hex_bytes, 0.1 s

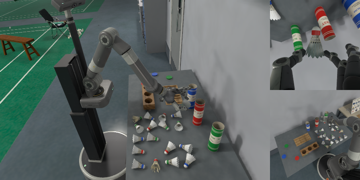R 268 830 938, 82 57 -3, 26 -32 91, 59, tips 0 -43 176, 30 105 171, 0 39 178, -30 107 170. Base. Camera 1133, -6 59 80, 100 9 0

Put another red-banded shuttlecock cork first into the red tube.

7498BC82C781782765B5F800800800800800800800800800800800800800800800
